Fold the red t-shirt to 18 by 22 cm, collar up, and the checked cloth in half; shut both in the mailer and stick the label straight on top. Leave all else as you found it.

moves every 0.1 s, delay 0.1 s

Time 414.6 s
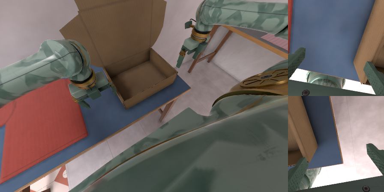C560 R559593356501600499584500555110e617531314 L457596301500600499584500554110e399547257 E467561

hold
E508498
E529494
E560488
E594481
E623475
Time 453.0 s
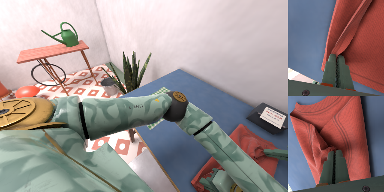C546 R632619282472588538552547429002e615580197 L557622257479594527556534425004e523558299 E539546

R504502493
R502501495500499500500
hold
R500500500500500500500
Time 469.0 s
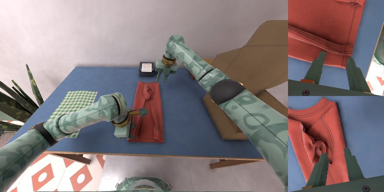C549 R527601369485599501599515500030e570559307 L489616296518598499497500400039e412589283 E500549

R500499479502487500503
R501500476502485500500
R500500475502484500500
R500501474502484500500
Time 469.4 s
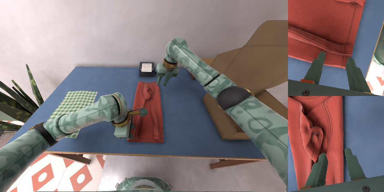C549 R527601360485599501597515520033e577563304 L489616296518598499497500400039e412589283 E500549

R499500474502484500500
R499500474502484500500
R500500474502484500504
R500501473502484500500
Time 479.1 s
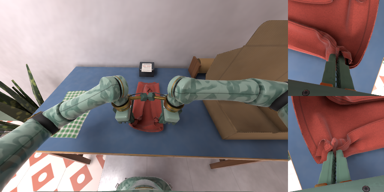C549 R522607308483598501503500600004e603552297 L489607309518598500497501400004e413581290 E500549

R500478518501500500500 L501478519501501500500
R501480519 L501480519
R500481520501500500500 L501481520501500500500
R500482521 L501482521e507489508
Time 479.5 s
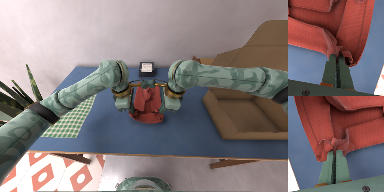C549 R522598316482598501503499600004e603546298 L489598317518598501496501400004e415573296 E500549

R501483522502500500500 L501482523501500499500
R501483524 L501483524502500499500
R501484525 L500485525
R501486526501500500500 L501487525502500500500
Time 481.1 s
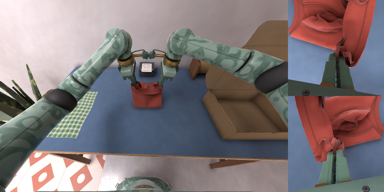C549 R523588350483598509503491600004e592541304 L490588351518598508496509401004e430566304 E500549

hold
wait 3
R501501504501500500500 L500501504
R501503509502500500500 L499503509502500499500
R501506514503500501500 L500506514503500499500
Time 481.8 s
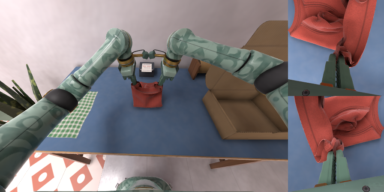C549 R523589352483598510503490599004e592541304 L490589353518598508496509401004e431566304 E500549

R502508517503500501500 L500507518504500499500
R503510520504500501500 L500510520504500499500
R503511521505500501500 L499511522505500499500
R502513520505500500500 L499513521505500499500
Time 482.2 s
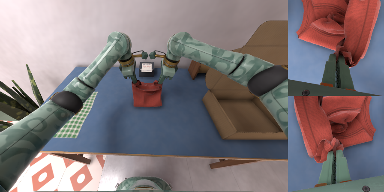C549 R524592358482597514503487599004e590544304 L490592359520597512496513401004e434568303 E500549

R502514520505500500500 L499514520505500499500
R502516519505500500500 L500515519505500499500
R503517518505500500500 L499516519505500500500
R503519517505500500500 L499518517505500500500
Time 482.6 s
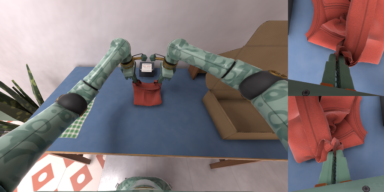C549 R525599367481596520503480598004e587549305 L490599368521596518496520402004e438570302 E500549

R501519516504500500500 L500519516505500500500
R500520513504500500500 L500520514505500500500
R501520512504500500500 L500521512505500500500
R501520510504500500500 L500520510504500499500
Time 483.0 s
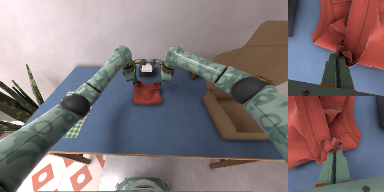C549 R526608373481595525503475597004e584554305 L489608375520595524496525403004e440572302 E500549

R500518508504500500500 L500518508503500499500
R500515506 L500515506503500500500
R500511504502500500500 L501511504
L501505502
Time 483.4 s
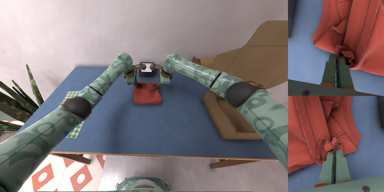C549 R526615377481594529502471596004e582558305 L489615378521594528496529404004e441574301 E500549

R500502500
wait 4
R500498499
hold
hold
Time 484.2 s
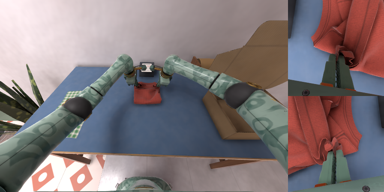C549 R526616377481594529502471596004e582559304 L490616378521594528496529405004e442574301 E500549

hold
hold
R499501500498501500500 L501501503498500500500
R498502500495500500500 L503502506495500500500
R498503501493500500500 L504503508493500500500
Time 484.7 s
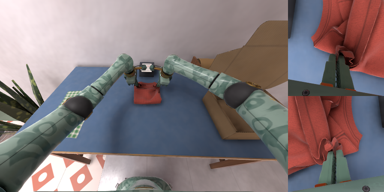C549 R526616377481594527503473596004e581559305 L490616379521594526496527404004e443573301 E500549

R499503501493500500510 L504502506494500500510
R500501501496500500506 L502500504496500500506
R500499502499500500515 L501498503499500500505
R500498503 L500497504
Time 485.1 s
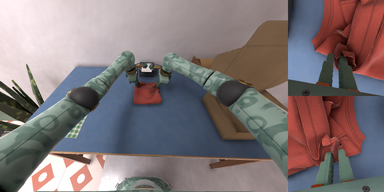C549 R526617378481596520503480598012e575558306 L491617381521596518496519402010e451564304 E500549

R499497503500500500509 L500498504501499500517
R500497503 L500498503
R500498503 L500498503500500500500
hold
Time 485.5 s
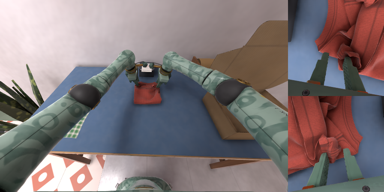C549 R525616379481596520503481598028e574558306 L491617383521596519497520402028e452562305 E500549

R501498501 L500497500
R501493501502500500500 L500493501501500500500
R501487502503500500500 L499488502503500500500
R501482502503500500500 L499482503504500500500
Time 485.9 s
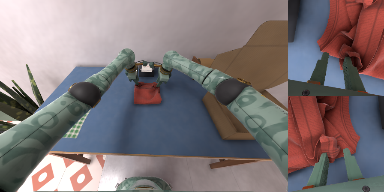C549 R526615380481596521503479598028e573557307 L491615384521596520496521402028e453560305 E500549

R502478502503500500500 L498479502503500500500
R502477500 L496476500502499500500
R503477498501500499500 L495476497500497500500
R504478493 L492478493498492500500
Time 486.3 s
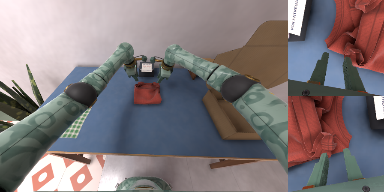C549 R526606381481595524503476597028e576554307 L490606385521595524497525403028e449561306 E500549

R504479489499501498500 L490480489497488499500
R505482485498501498500 L488483485496486499500
R503485483497500498500 L487486484494485499500
R503490485497500498500 L490490486494486499500
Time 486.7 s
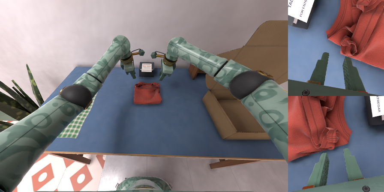C549 R528598376484596523503477597028e581550307 L486598380518596523514520403028e444563305 E500549

R503493488497500498500 L493493488495488499500
R502497492 L495497492
L498499497498498500500
L500500499
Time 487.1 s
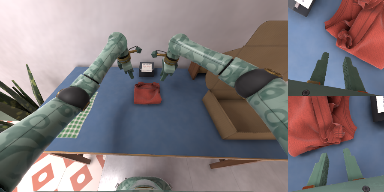C549 R529596372486597521503480598028e584548306 L483596377516597520527515405028e442565305 E500549

R500499500
R499499499499500500497 L500499498
R497499496497500501500 L503500494499504499500
R495501493496500503491 L506501490497508498491
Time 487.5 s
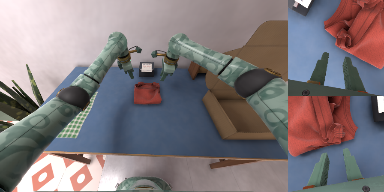C549 R529596372486597519503481598025e584548306 L483596376516597519527514405028e442565305 E500549

R493503489494500505500 L509503486495512497500
R491505486492499506492 L512505483494514496491
R489508485491499506500 L513508481494514496500
R489510486491499506489 L513510481494514496490
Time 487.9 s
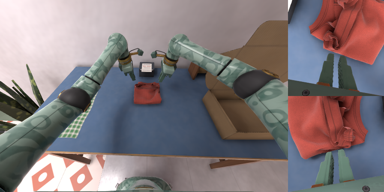C549 R526597368479597510503491600011e583549306 L487598370523597509511506401010e442566304 E500549

R490512488493500505500 L512512483496511497500
R491513490495500504500 L512514487497507498500
R491517491 L511517489498504499500
R491519493 L509519492
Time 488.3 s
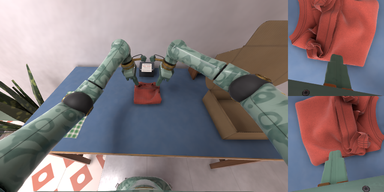C549 R522603363473596501503500600000e582553306 L492603364528596500497501400000e444570303 E500549

R492522494 L508522494
R493522498 L507523498
R496521506 L506520506
R498515515501500500500 L504515515501500500500
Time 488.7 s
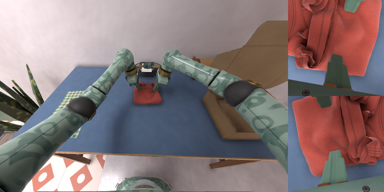C549 R518612362473596501503500600000e580558305 L496613362528596499496500400000e445574301 E500549

R499508522505500500500 L502507523505500500500
R500502526509500500500 L501501526509500499500
R501499528510500499500e490494502 L501498528510499499500
R501499529510500499500 L501498529511499500500
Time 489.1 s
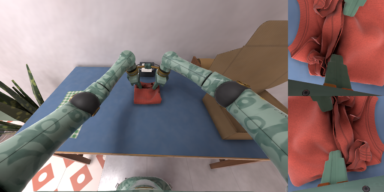C549 R518616371473596507503493600000e574559306 L497616372528596506496507400000e450569303 E500549

R501499529511501499500 L502499529511500500500
R501500528512501500500 L501500529511500499500
R501501529514500500500 L502501530513500499500
R502502530515500500500 L501501530515499500500
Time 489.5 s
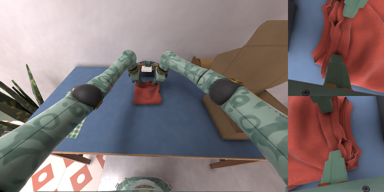C549 R518616382473594522503478598000e568558307 L497616383529594519496521402000e455562305 E500549

R502496525512500500500 L499495526513499500500
R504487519509501499510 L497487520509500500510
R506480510505501499508 L495480511506500500508
R507478503502500500511 L493478503503500500505
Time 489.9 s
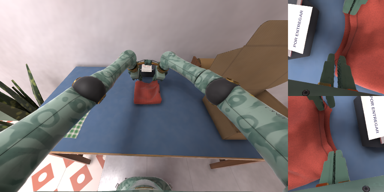C549 R520614392474590535503464593010e565558307 L497614392529590533496536407010e459554305 E500549

R507478497 L490480497500499500500
R506479493499500500509 L490479494498500500513
R507481488497500500500 L488481488497500500500
R506482484496500500506 L487483484495500500507
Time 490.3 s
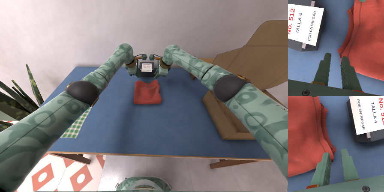C549 R522605390474590535503465593021e571554308 L493605392529590533496536407020e452559306 E500549

R505485481494500500500 L485486481494500500500
R506487480494500500503 L486487480494500500503
R505490481494500501500 L488491481494500501500
R503493484495499501500 L491493484495500501500
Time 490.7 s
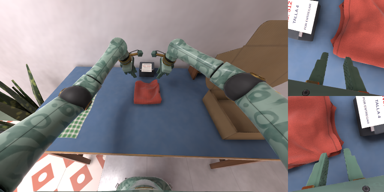C549 R525599383474592529503471596030e578552307 L487599384529592527497529404030e444564305 E500549

R502496490496499500500 L496496490
hold
L500500499
hold
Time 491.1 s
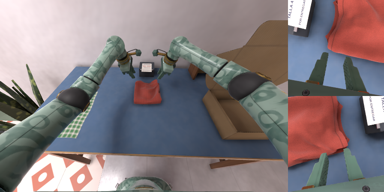C549 R526598380474593524503475597030e581551306 L486598381528593524497526403030e441566304 E500549

hold
B500505500
B500515500
B500526500
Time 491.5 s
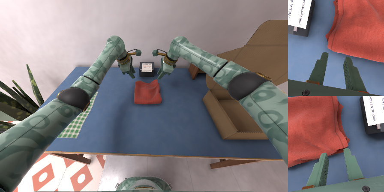C549 R525598380473593524503476597030e580551306 L485598381528593523497525403030e441566304 E500549

B500537501
B499546501
B499553500
B499559501
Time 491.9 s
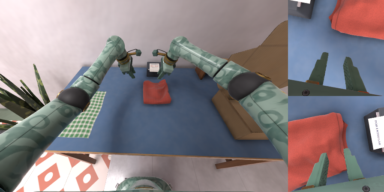C549 R525598380473593524503476597030e583551306 L486598381528593523497525403030e444566304 E500549

B500564501
B500567501
B499567501
B499566501
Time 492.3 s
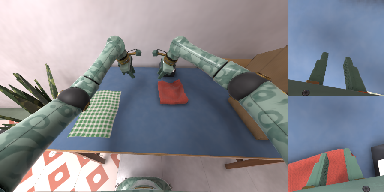C549 R526598380474593524503476597030e584551306 L486598381528593523497525403030e445566304 E500549

B499562501
B500557501
B500549501
B500540501
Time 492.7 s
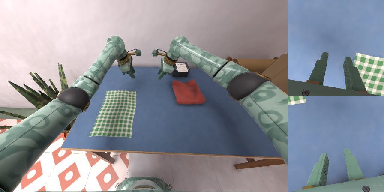C549 R526598380474593524503476597030e584551306 L486598381528593523497525403030e445566304 E500549

B499531501
B500520500
hold
hold
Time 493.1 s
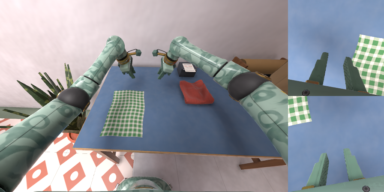C549 R526598380474593524503476597030e582551307 L486598381528593524497525403030e443566305 E500549

hold
hold
hold
hold
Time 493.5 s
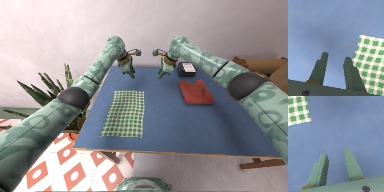C549 R526598380474593524503476597030e581551306 L486598381528593523497525403030e442566305 E500549

hold
hold
hold
R495500493499500499500 L494500493499500501500
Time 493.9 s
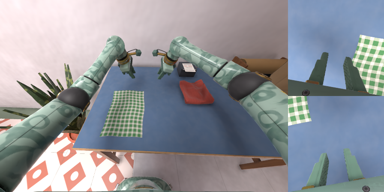C549 R526598380474593524503476597030e581551306 L486598381528593523497525403030e441566304 E500549

R490500486498500498503 L488500485498499502503
R484500479497500497500 L481501477497498503500
R481500474497500496503 L478501472496498504505
R478502470496500496500 L476502468495498505500
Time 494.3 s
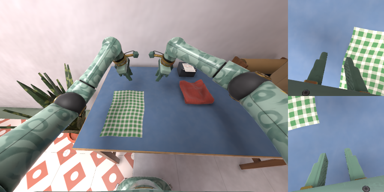C549 R521598374477595521502478598035e581551306 L480598375525594521498523403035e437570303 E500549

R477502468495500496503 L475503465495498505500
R476503467494499496500 L475504464494499504500
R477504468495499496500 L476505466494499504505
R479505469495500497500 L479505467494499504500
